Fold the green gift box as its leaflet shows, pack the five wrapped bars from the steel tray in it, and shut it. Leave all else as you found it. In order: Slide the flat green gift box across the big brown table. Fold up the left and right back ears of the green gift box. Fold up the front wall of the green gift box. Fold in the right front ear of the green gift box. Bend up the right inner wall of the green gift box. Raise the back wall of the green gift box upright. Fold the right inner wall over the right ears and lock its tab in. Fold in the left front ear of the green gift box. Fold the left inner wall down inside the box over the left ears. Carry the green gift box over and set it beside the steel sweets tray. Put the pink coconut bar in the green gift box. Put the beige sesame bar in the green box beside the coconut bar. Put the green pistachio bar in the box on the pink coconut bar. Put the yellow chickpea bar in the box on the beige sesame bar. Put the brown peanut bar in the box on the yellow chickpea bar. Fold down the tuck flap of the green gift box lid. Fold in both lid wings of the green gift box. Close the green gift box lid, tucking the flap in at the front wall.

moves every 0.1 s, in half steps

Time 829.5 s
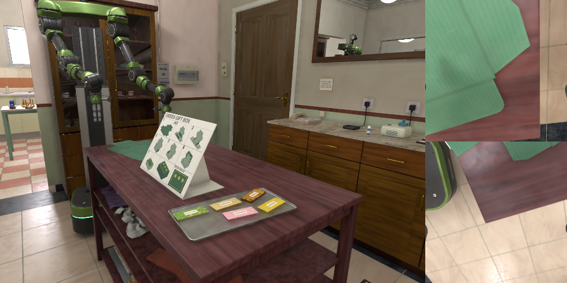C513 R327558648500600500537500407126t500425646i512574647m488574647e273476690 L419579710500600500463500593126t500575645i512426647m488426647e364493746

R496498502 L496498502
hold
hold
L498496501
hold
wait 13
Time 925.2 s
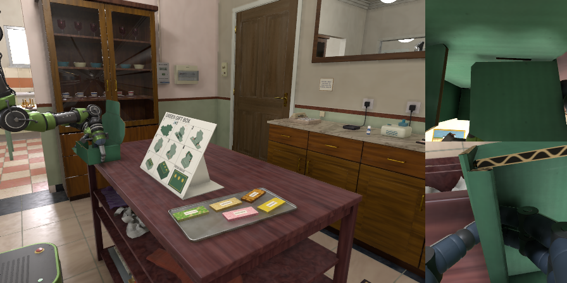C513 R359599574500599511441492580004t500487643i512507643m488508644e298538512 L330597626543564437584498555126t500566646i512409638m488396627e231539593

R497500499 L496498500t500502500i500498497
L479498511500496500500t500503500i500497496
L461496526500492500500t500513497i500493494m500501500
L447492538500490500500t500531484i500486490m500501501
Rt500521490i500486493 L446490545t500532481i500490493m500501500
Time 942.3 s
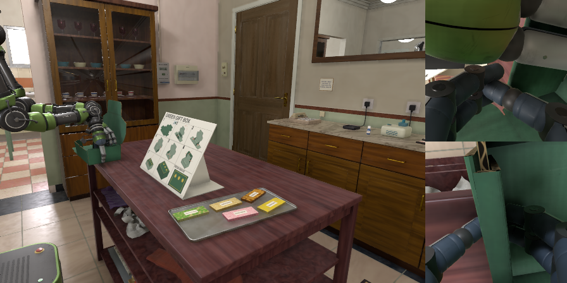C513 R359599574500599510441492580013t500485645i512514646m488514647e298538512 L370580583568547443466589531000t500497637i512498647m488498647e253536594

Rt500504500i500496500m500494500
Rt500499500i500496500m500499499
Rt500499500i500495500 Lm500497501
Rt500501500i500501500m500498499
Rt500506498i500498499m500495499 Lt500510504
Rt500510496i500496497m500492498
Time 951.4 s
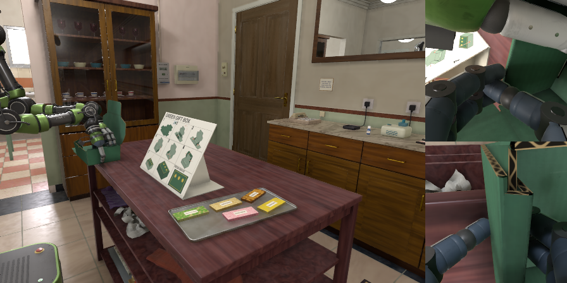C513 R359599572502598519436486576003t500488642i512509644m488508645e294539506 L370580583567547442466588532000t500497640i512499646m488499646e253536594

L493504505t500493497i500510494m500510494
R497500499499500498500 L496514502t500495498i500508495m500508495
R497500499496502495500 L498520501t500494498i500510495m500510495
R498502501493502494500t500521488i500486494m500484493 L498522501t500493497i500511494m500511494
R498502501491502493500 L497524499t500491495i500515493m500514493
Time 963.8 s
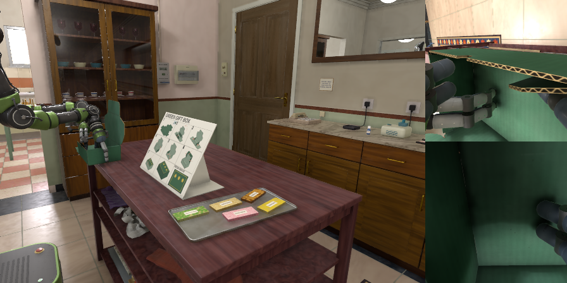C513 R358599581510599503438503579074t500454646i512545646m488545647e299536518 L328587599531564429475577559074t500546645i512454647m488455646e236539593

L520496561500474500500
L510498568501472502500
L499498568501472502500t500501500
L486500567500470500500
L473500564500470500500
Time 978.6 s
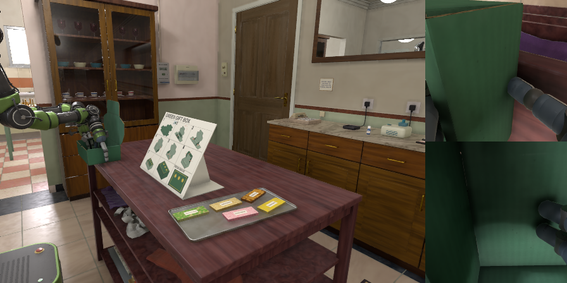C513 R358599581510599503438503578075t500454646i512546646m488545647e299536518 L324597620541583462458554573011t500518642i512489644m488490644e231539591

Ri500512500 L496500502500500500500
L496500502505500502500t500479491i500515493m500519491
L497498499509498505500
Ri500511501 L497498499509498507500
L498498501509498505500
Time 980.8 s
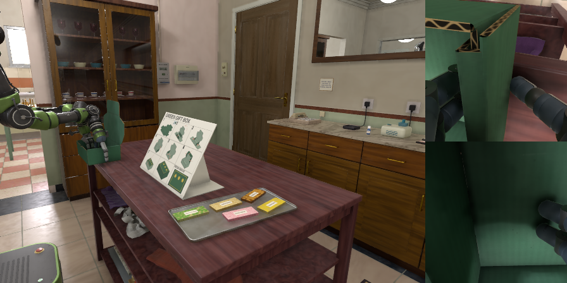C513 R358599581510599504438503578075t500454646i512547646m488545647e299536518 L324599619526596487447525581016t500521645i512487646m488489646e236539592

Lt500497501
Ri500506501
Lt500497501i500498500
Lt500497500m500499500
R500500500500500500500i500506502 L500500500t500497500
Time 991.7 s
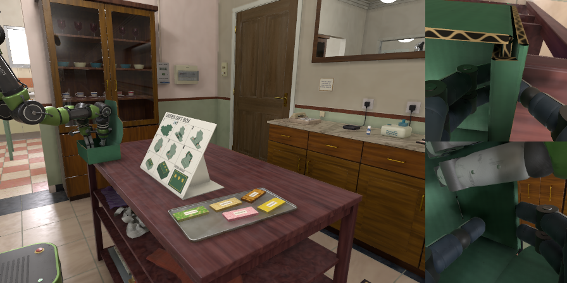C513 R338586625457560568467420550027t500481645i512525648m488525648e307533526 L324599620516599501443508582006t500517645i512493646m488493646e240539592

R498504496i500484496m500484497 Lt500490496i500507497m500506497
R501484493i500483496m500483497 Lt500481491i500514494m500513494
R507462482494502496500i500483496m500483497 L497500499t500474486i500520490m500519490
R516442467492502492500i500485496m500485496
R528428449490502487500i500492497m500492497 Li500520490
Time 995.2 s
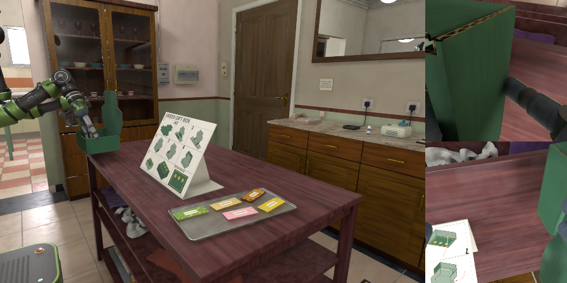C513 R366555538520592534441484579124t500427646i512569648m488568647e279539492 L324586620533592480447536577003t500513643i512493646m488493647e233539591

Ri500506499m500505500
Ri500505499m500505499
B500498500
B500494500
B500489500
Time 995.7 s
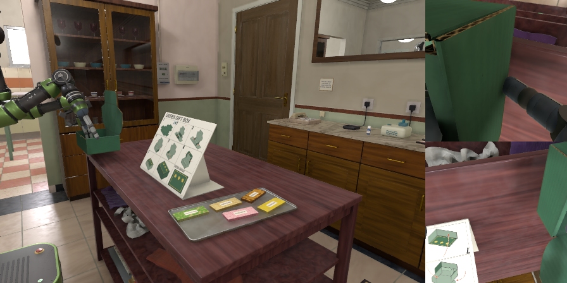C513 R366555538520592534441484579126t500425645i512574647m488573647e280539491 L324586619533592480447536577003t500513643i512493646m488493647e234539591

B499484500
B499480500
Lt500481492m500524486 B499476501
B499471501
B499467501
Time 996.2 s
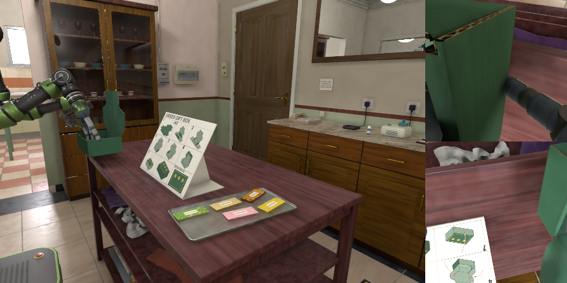C513 R372555528520592534441484579126t500425645i512574647m488574647e286539481 L330586610533592480447536577003t500514643i512493646m488493647e239539581

B499463500
B498460500
B498456501
B498452501
B498449501
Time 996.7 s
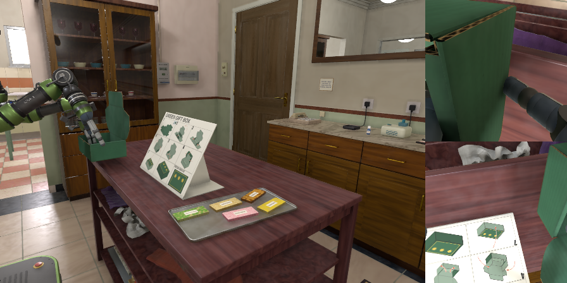C513 R385555507520592534441484579126t500425645i512574647m488574647e297539462 L342586588533592480447536577003t500514643i512493646m488493647e251539562

B498446501
B498443501
B498439501
B498437501
Li500523486m500524485 B498435501
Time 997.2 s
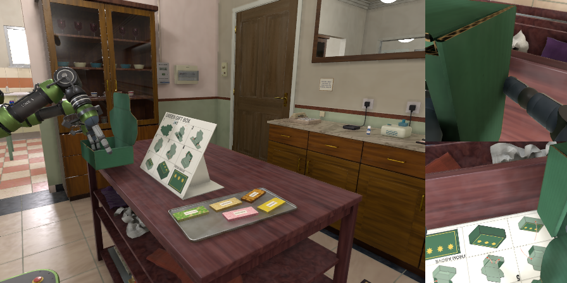C513 R401555480520592534441484579126t500425645i512574647m488574647e313539435 L358586561533592480447536577003t500514643i512493646m488493647e266539535

B497433501
B497430501
B497429501
B497428501
B497427501
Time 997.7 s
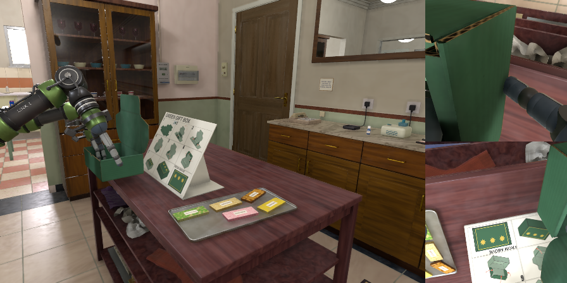C513 R421555448520592534440484579126t500425645i512574647m488574647e332539403 L377586529533592480446536576003t500514643i512494646m488493646e285539503

B498426501
B498426501
B497426501
B497425501
B497425501
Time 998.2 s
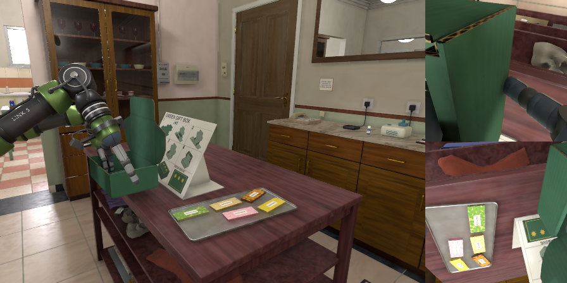C513 R439555418520592534440484578126t500425645i512574647m488574647e353539370 L396586499533592480446536576003t500514643i512494646m488493646e306539469

Lt500481493i500524486 B497426501
B497428501
B498429501
B498430501
B497431501
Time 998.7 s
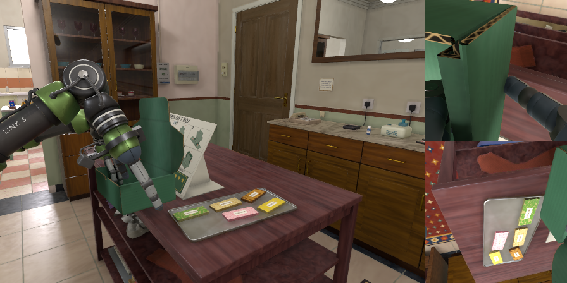C513 R462555382519592534440483578126t500425645i512574647m488574647e374539337 L418586463533592480446535576003t500514644i512494646m488494646e326539436

B497433501
B498436501
B498438501
B498441501
B498443501
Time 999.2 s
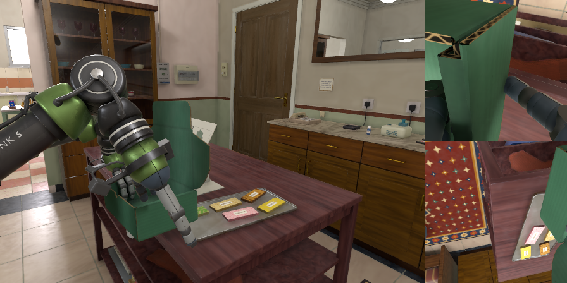C513 R479555354519592535440483578126t500425645i512574647m488574647e392539308 L435586434533592481445535576003t500514644i512494646m488494646e344539406

B498447501
B498450501
B498454501
B498457501
B498461501
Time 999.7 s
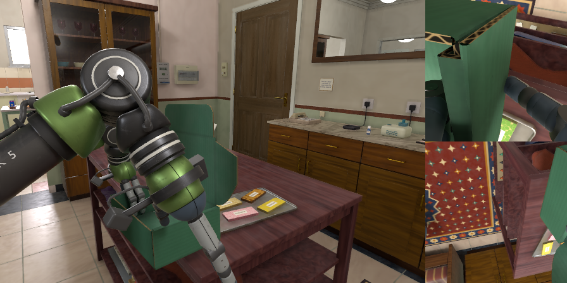C513 R492555334519592535439483578126t500425645i512574647m488574647e406539286 L447586415533592481445535576003t500514644i512494646m488494646e357539384

B499465500
B499469500
B499473500
B499477501
B500482501
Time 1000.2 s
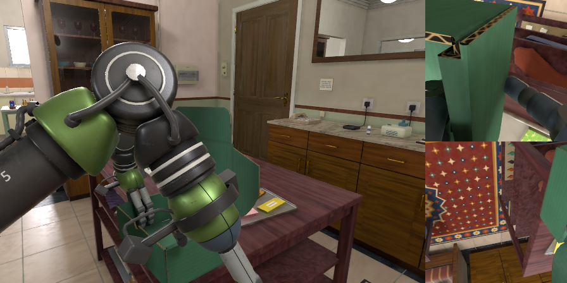C513 R501555320519592535439483578126t500425645i512574647m488574647e415539272 L456586400533592481445535576003t500514644i512494646m488494646e366539371

B500486500
B500491500
B499495500
B500498501
B500495504
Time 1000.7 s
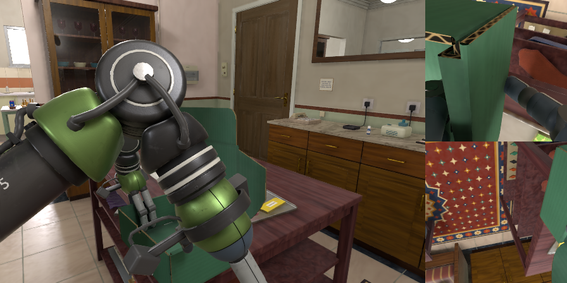C513 R502555318519592535439483577126t500425645i512574647m488574647e417539268 L458586398533592481445535575003t500514644i512494646m488494646e368539367

B501491510
B501485515
B502480519
B502475523
B502470528
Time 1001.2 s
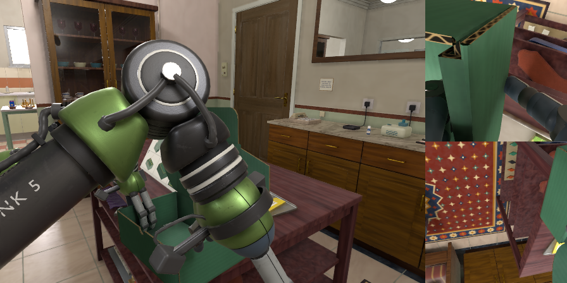C513 R508555319517592536434484573126t500425645i512574647m488574647e425539264 L458586396534592483440536572003t500514644i512494646m488494646e370539360

B503466532
B503462537
B504458541
B505454545
B506450548
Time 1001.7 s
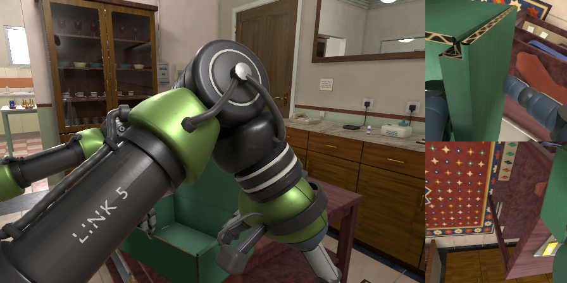C513 R518555321512592538425484564126t500425645i512574647m488574647e445539256 L458586391537592488431536563003t500514644i512494646m488494646e377539342

B505446551
B506443554
B507440558
B507438561
B507435563
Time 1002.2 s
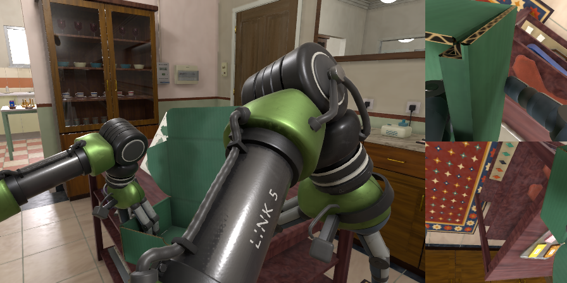C513 R536555328503592539412484545126t500425645i512574647m488574647e475539248 L461586382538592496418536546003t500514644i512494646m488494646e391539319

B508433565
B509431566
B509430568
B509428569
Lt500481492i500524485m500524484 B509427570
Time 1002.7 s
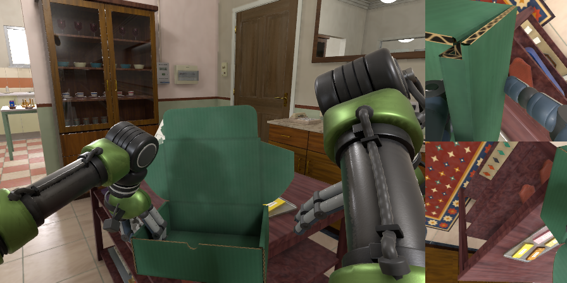C513 R552555340493592539404484522126t500425645i512574647m488574647e514539248 L467586374538592506410536524003t500514644i512494646m488494646e415539296

B509427571
B509427571
B509427571
B509427570
B509427570
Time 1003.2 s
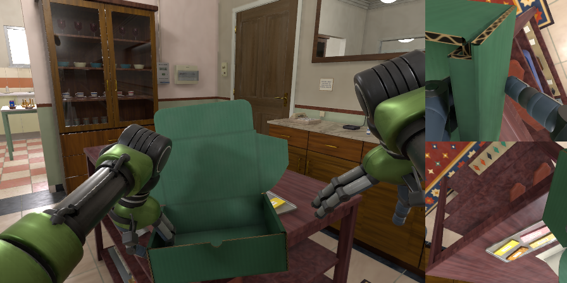C513 R564553356484592536401484495126t500425645i512574647m488574646e552539258 L473585366536592516407536499003t500515644i512494646m488494646e444539278

B509428569
B509430567
B508432565
B508435563
B507438561
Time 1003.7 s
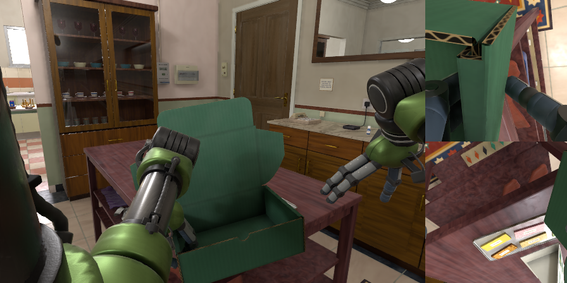C513 R574554376475592530405484472126t500425645i512574647m488574646e585539277 L483585364530592524410536477003t500515644i512495646m488494646e476539271

B508440560
B506443556
B505446552
B504449548
B505453545
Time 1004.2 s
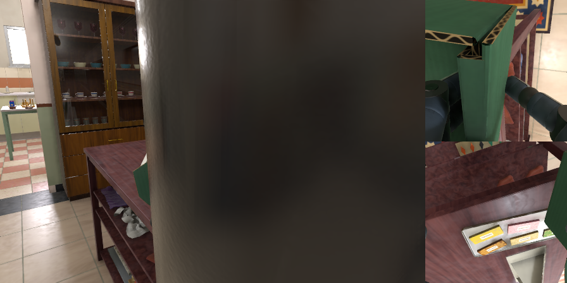C513 R578554390470592526412483455126t500425645i512574647m488574646e608539297 L490585362525592529415535461003t500515644i512495646m488494645e503539269

B505457542
B504461538
B503466533
B502470529
B502474524
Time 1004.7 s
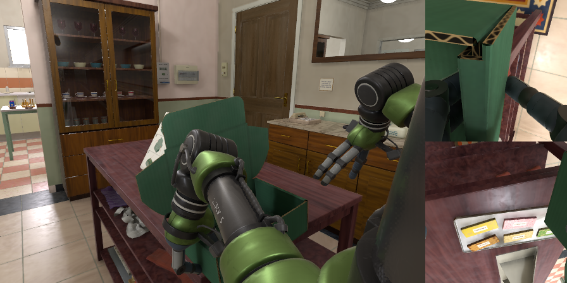C513 R577554402466592521420483443126t500425645i512574647m488574646e621539313 L495585361521592532422535449003t500515644i512495646m488495645e520539271

B501478519
B501482514
B501487510
B501492507
hold
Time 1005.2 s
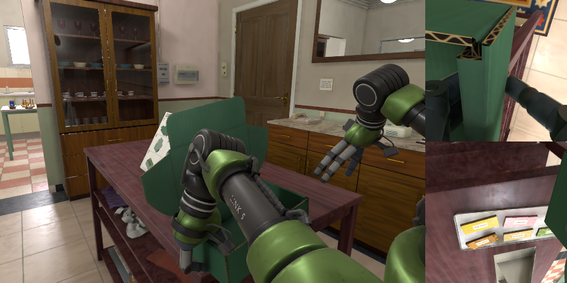C513 R578555407466592519422483440126t500425645i512574647m488574646e626539320 L497585363519592533424535445003t500515644i512495646m488494645e527539272

hold
hold
hold
Lm500523486
hold
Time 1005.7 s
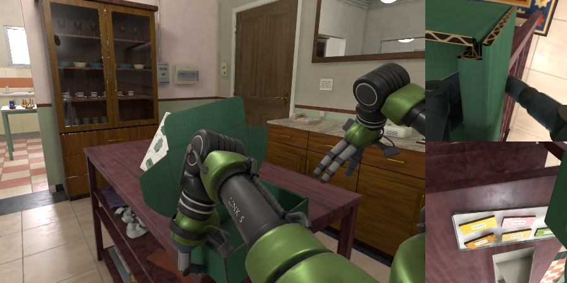C513 R577554405466592519422484440126t500425645i512574647m488574646e626539320 L496585361520592533424536446003t500515644i512495646m488494646e527539272

hold
hold
hold
hold
B501497500
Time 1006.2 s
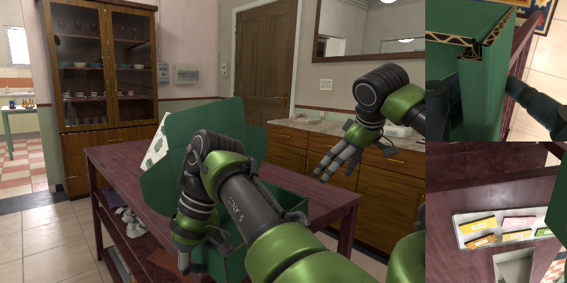C513 R577554406466592519422484440126t500425645i512574647m488574646e626539320 L496585362520592533424536445003t500515644i512495646m488494646e527539272

B504486498
B508470496
B512457494
B514452493
B514454493
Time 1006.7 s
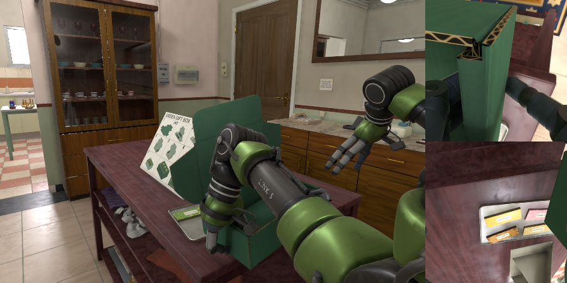C513 R593555421466592520421483441126t500425645i512574647m488574646e637539332 L511585379520592533423535447003t500515644i512495646m488494646e538539286

B511463494
B506478496
hold
B500501500
B500501500
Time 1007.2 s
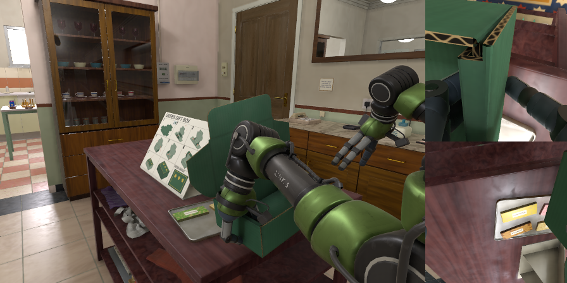C513 R598554426466592521420484442126t500425645i512574647m488574646e645539340 L516585385520592533423536448003t500515644i512495646m488494646e545539294

B501498500
B501496500
B502494499
B502494499
B502493499
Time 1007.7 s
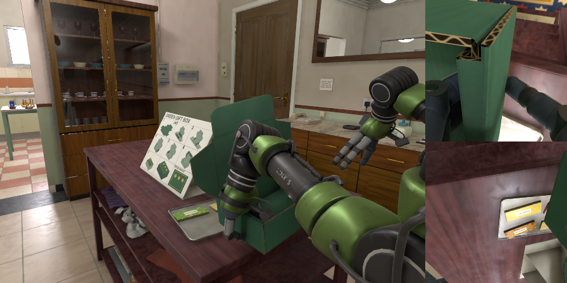C513 R601555429466592520420483442126t500425645i512574647m488574646e646539342 L519585388520592532422535448003t500515644i512495646m488494646e546539297

B501493499
B502493499
B502493499
B503492499
B503491499
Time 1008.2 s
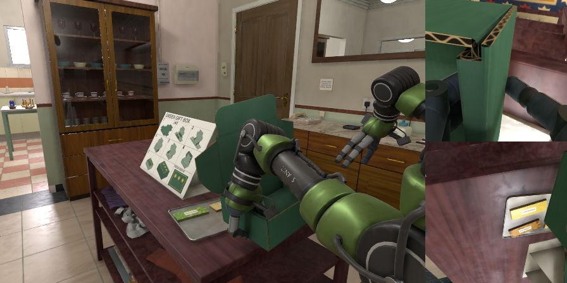C513 R604554432466592520420484442126t500425645i512574647m488574646e649539345 L522585391521592532422536448003t500515644i512495646m488494646e549539300

B503490499
B502490499
B503490498
B503489498
B503489498
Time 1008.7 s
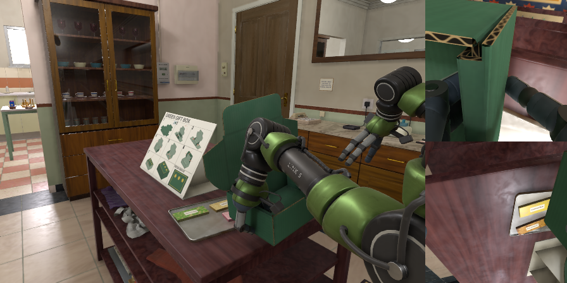C513 R608554436466592521420484443126t500425645i512574647m488574646e653539349 L526585396521592532422536448003t500515644i512495646m488494646e553539304

B503489499
B503490499
B503490499
B503490498
B503490498
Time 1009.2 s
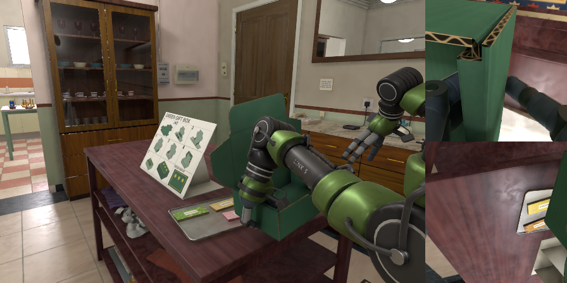C513 R613554441466592521419484443126t500425645i512574647m488574646e657539353 L530585400521592532422536449003t500515644i512495646m488494646e556539309

B503490499
B503491499
B502491499
B502492499
B502493499
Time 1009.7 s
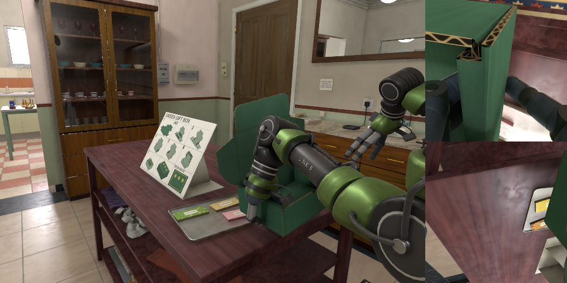C513 R617554444467592521419483443126t500425645i512574647m488574646e661539356 L534585404521592532422535449003t500515644i512495646m488494646e560539313

B502494499
B502494499
B502495499
B501495499
B501496500
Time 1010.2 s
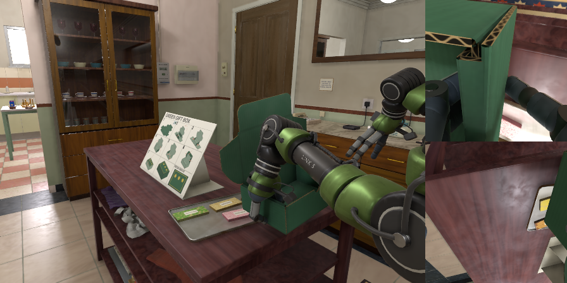C513 R619555447467592521419484444126t500425645i512574647m488574646e663539358 L536585407521592532421536449003t500515644i512495646m488494646e562539315

hold
B501499500
hold
hold
hold
hold
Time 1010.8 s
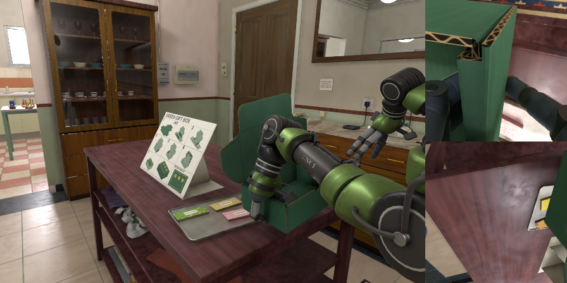C513 R619554447467592521419484444126t500425645i512574647m488574646e664539359 L537585407521592532421536449003t500515644i512495646m488494646e562539316

hold
hold
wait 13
R543500479488500492500
R585500461476500484500
R618500446467500479500
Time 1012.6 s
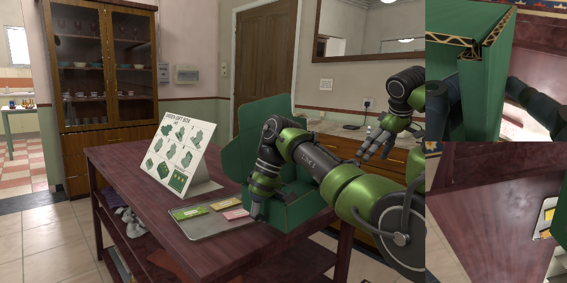C513 R628554443471595513418483445126t500425645i512574647m488574646e664539358 L536585407521592532421536449003t500515644i512495646m488494646e562539316

R626502443466500478500
R628502442468498477500
R628502442472496475500
R628502442473496473500
R627502441473496473500
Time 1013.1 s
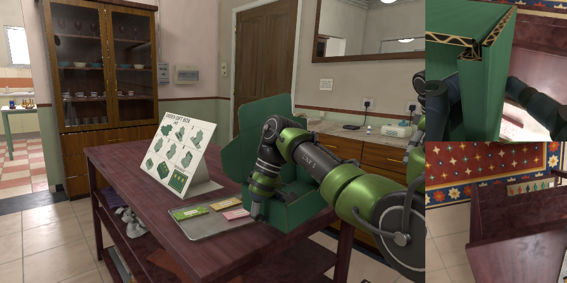C513 R652555432486599493417484447126t500425645i512574647m488574646e662538352 L537585407521592532421536449003t500515644i512495646m488494646e562539316

R627502441468498472500
R629502440466500471500
R629504442462502473500
R628504442458504474500
R628506444455506476500
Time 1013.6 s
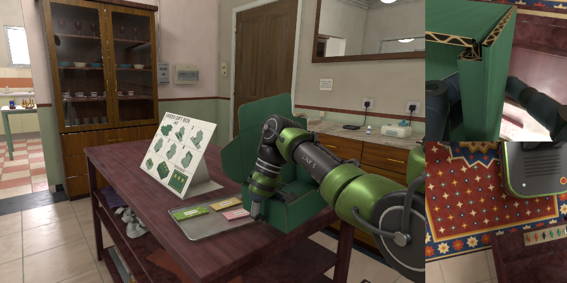C513 R682555418505594465413487452126t500425645i512574647m488574646e657538351 L537585407521592532421536449003t500515644i512495646m488494646e562539316

R623504447454506481500 Lm500522487
R588504462468504486500
R547502477
hold
hold
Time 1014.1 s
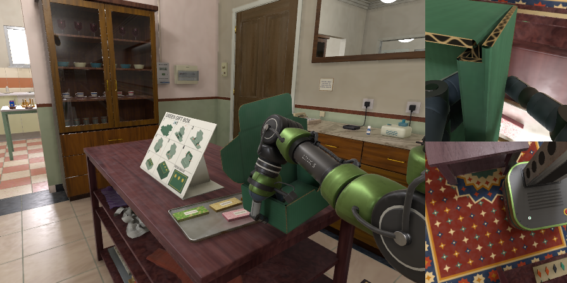C513 R696555411510585449411485456126t500425645i512574647m488574646e655539355 L537585407521592532421536449003t500515644i512495646m488494646e562539316

hold
hold
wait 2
R502504499
hold
hold
